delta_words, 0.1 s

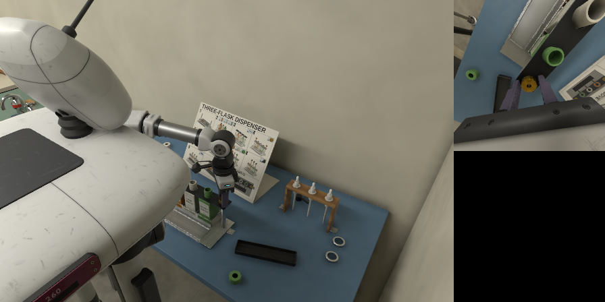R -21 710 768, -1 100 0, -23 -1 97, 37. Base. Camera 852, -1 56 83, 100 1 0

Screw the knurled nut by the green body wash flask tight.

R up 1 ccw 28 close 1 B500500500
